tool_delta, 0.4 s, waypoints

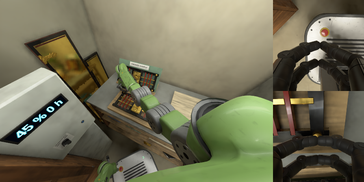R -116 685 577, 0 100 0, -89 0 45, 0, tips 19 -7 129, 18 5 129, -18 4 131, -18 -6 130. L -194 1006 -17, 0 100 0, 92 0 38, 0, tips 18 9 146, 18 -4 146, -18 -6 146, -18 7 146. Base. Head -22 50. Camera 1498, 0 77 64, 100 0 0

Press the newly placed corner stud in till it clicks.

R502498513501500500500t500516489i500476482m500476479r500523481 L500500500500500500500t500497499i500504498m500504499r500497498 B500500500
